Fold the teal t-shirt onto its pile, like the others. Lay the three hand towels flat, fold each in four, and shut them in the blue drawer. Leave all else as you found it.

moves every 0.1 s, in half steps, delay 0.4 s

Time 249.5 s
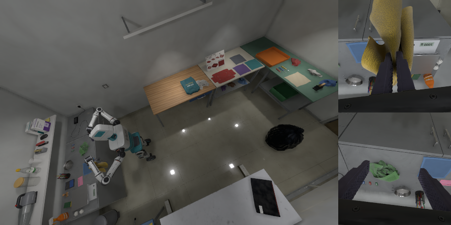C561 R144872357453587482536500407100e181824444 L193860258460588476552500414008e270826223

B509500500
B505500500
hold
hold
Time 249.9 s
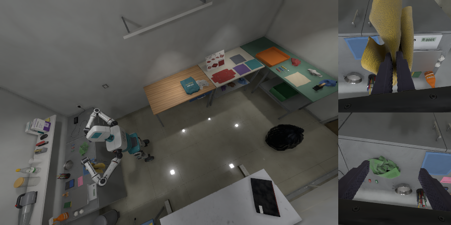C561 R136872354453587482536500407100e171824440 L185860255460588476552500415008e261826219

hold
hold
hold
hold
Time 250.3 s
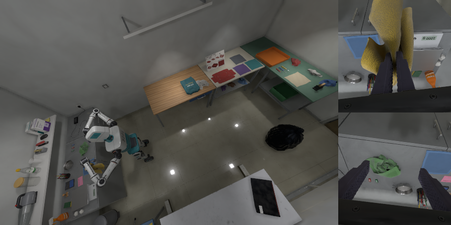C561 R134872353453587482536500407100e169824439 L183860254460588476552500415008e258826218

hold
hold
hold
hold
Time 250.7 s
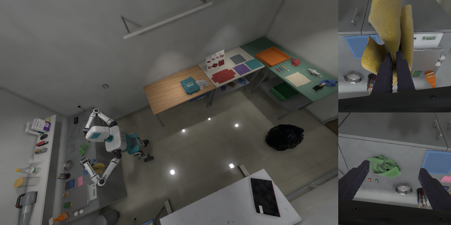C561 R134872353453587482536500407100e169824439 L183860254460588476552500414008e258826218

hold
hold
hold
hold
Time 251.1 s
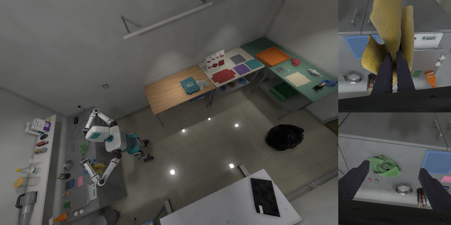C561 R134872353453587482536500407100e169824439 L183860254460588476552500415008e258826218

hold
hold
hold
hold
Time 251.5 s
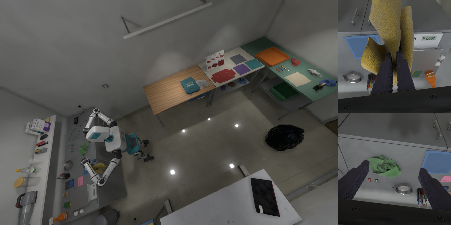C561 R134872353453587482536500407100e169824439 L183860254460588476552500415008e258826218

hold
hold
hold
hold
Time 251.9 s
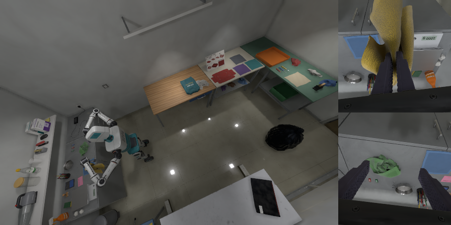C561 R134872353453587482536500407100e169824439 L183860254460588476552500415008e258826218

hold
hold
hold
hold
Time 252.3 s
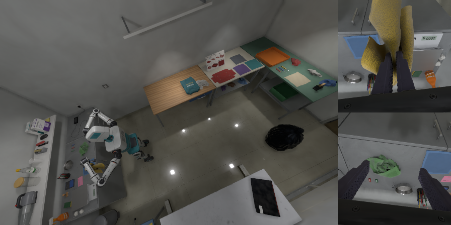C561 R134872353453587482536500407100e169824439 L183860254460588476552500415008e258826218

hold
hold
hold
hold
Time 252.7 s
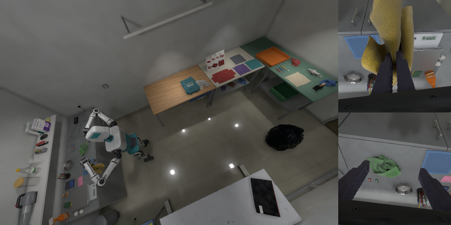C561 R134872353453587482536500407100e169824439 L183860254460588476552500415008e258826218

hold
hold
hold
hold
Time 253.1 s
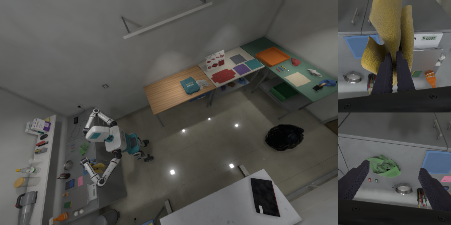C561 R134872353453587482536500407100e169824439 L183860254460588476552500415008e258826218

B506500499
B517500497
B531500494
B544500492
B553499490
B558499489
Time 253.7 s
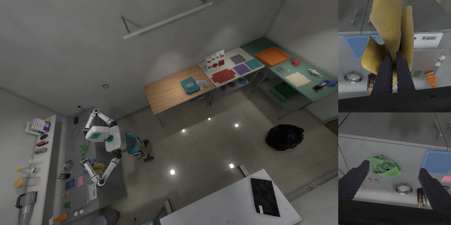C561 R133872353453586482536500407100e166824439 L182860254460588476552500414008e255826217

B560499489
B559500489
B553500490
B544500491
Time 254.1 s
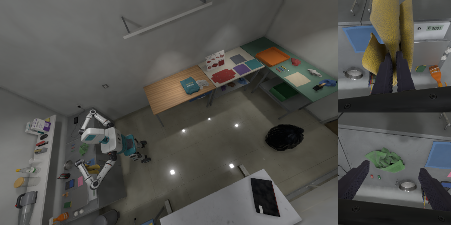C561 R114872349453586483534500406100e149824434 L160860249459588477549500413008e231826210

B533499493
B520500496
hold
hold
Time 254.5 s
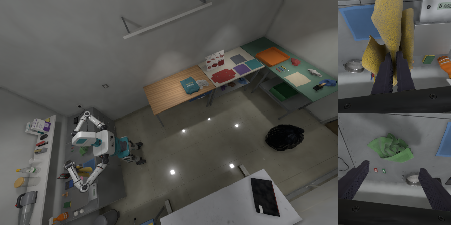C561 R093872345452587485531500405100e133824430 L136860244459589478547500412008e209826204

hold
hold
hold
hold
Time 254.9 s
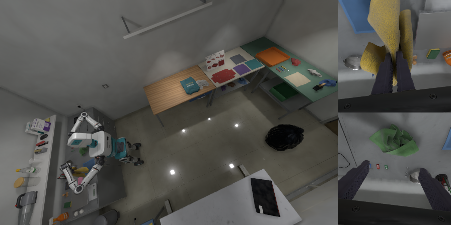C561 R083873344452587486530500405100e125824428 L125860242459589479546500411008e198826201

hold
hold
hold
hold
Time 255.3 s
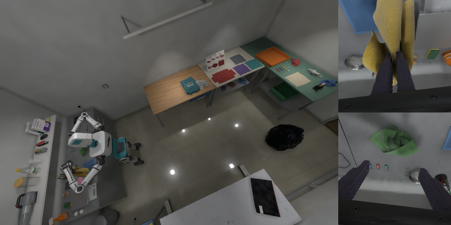C561 R084872344452587485530500405100e125824428 L126860242459588478546500411008e199826201

R476526501502498495495
R451550501503498489490
R441562504504498487500
R444560505504496487486
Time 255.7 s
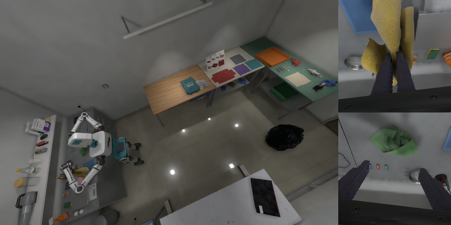C561 R084872344452587485530500405100e125824428 L126860242459588478546500411008e198826201

R448556504505496488500
R448556504505496488495
R450558508505496488500e479520482
R453558509503498489495e481518481
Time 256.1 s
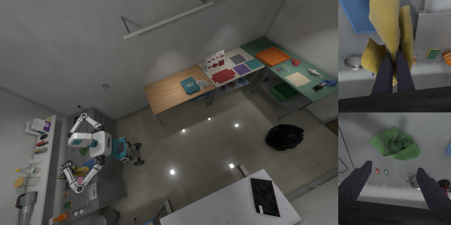C561 R076881345459590487531500405090e121828426 L126860242459588478546500411008e198826201

R455556510503498489500e480520479
R458556511502496487495e478522475
R459556512504496487500
R462554513505498488495
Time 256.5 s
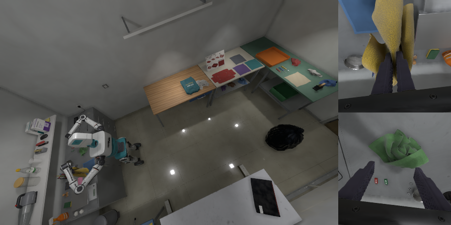C561 R064894346468594489534501406080e116833422 L126860242459588478546500411008e198826201

R463554515504500491500
R465554516504502491495
R466556518504502491500
R466556518503502492495
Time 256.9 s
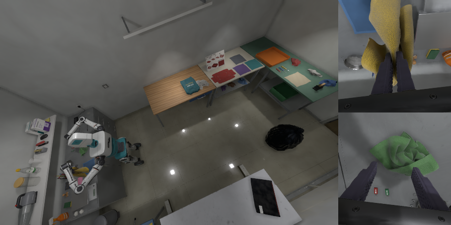C561 R055906348478597491537500407070e111838416 L126860242459588478546500411008e198826201

R467554519503502492500
R470552520504502491495
R472552519504502491500
R472554519504502491495
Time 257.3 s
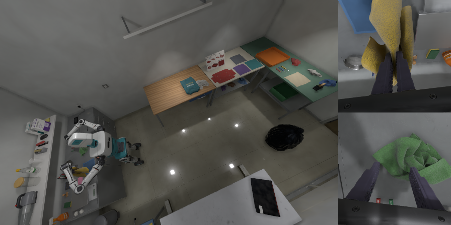C561 R047919352486599495536500407060e107844410 L126860242459588478546500411008e198826201

R475554522504502491500
R478550523504502491500
R487530514
hold
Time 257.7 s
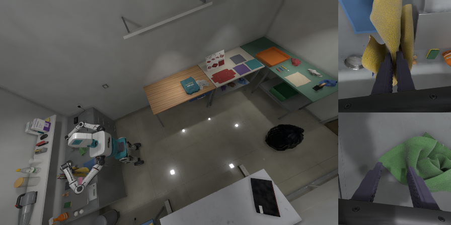C561 R040930356494600497535500406050e103852403 L126860242459588478546500411008e198826201

R498498501
hold
hold
hold
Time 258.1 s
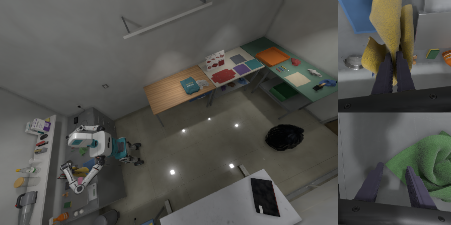C561 R036941360501600500534500406045e101860394 L126860242459588478546500411008e198826201

hold
hold
hold
hold
